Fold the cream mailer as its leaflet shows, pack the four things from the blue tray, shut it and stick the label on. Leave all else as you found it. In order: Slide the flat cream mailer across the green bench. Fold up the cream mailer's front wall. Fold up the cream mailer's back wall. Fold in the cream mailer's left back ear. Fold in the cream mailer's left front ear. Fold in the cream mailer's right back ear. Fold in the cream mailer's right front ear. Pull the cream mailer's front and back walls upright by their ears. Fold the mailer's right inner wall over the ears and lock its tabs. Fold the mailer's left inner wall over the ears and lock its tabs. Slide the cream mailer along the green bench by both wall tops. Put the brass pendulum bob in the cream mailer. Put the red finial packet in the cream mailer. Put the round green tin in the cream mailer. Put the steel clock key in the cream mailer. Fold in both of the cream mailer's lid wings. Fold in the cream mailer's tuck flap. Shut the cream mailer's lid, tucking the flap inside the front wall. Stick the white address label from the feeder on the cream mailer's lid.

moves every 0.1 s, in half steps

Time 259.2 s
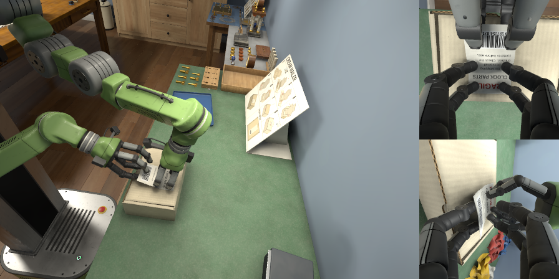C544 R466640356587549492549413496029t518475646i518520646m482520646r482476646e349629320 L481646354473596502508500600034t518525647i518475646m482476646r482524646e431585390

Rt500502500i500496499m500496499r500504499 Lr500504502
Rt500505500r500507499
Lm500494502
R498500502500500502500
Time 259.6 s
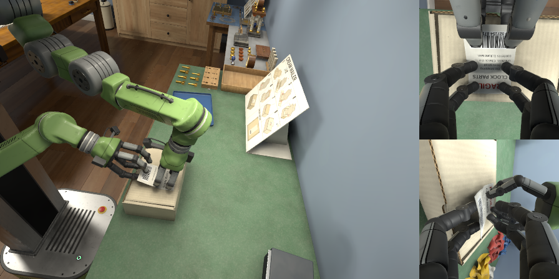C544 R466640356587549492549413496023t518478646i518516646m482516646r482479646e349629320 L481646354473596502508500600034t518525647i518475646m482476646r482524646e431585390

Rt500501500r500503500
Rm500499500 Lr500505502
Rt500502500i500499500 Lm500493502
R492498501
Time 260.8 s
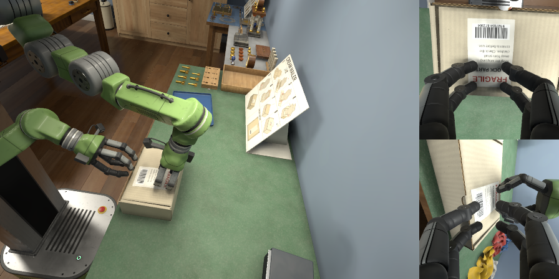C544 R453640357587550492549413496023t518480646i518519647m482519647r482480647e343627313 L482646354473596502508500600034t518525647i518475646m482472647r482526647e432585390

Lm500498501
Re495482495 Lr500504502
Re496484497 Lm500499501
hold
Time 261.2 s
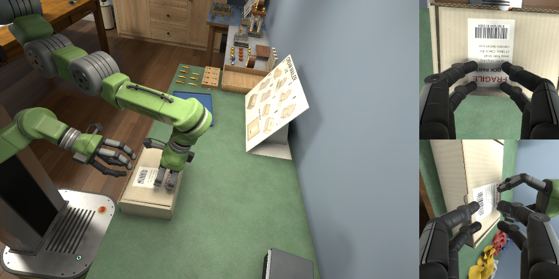C544 R453640357586550492549413496026t518479646i518521647m482521647r482479647e343626312 L482646354473596502508500600034t518525647i518475646m482473647r482526647e431584390

Lm500500501r500503502
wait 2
Lm500501501r500503501
R502502502
Lm500502501
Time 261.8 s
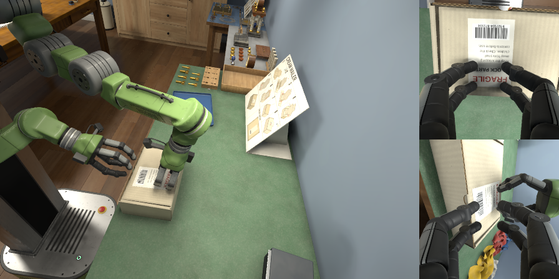C544 R453640357586550492549413496026t518479646i518521647m482521647r482479647e343625312 L482646353473596502508500600034t518525647i518475646m482473647r482526647e431584390

Lr500502501
hold
Lm500502500r500501501
R493492481499500504500
R480478440500502510500 Lm500503500
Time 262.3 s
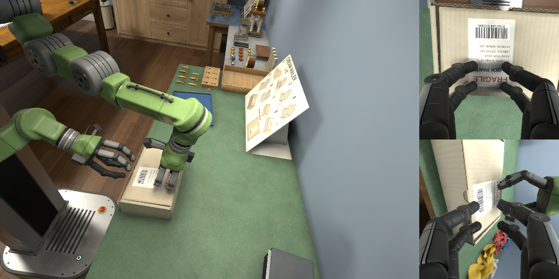C544 R452639353585552492551414496026t518479646i518521647m482521647r482479647e342625312 L482646353473596502508501600034t518525647i518475646m482473647r482526647e431584390

R486468413502504514500e452486510 Lr500501501
R512466405501502516500e472498544 Lm500504500r500500501
R538468407501502516500e507502566
R551470411501502516500 Lm500504500
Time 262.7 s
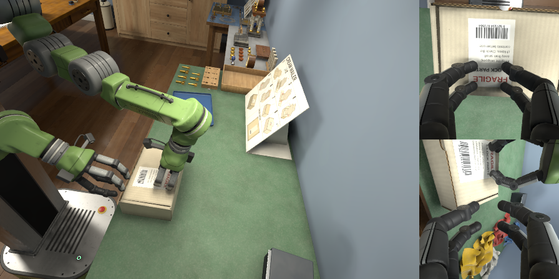C544 R455632333578562492561421493026t518479646i518521647m482521647r482479647e336623319 L482646353473596502508500600034t518525647i518475646m482473647r482527647e432584390

R559474413501500516500 L489506506501500496500r500499501
R563474415501500516500 L477484506499502482500m500505500
R565474418499500516500 L459474505497502469500
R560474421499502516500 L438480506496502463500m500499500e399574534
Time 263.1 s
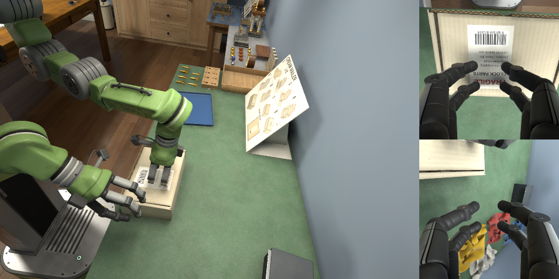C544 R470628314570571493571430493026t518479646i518521647m482521647r482479647e356622327 L477643354490599500509501600034t518525647i518475646m482478647r482526648e421591393

R545478437500502512500 L428498508497502469500r500499499
R521488469 L434512509
L452522506500500498500m500498500
L477534504m500499500
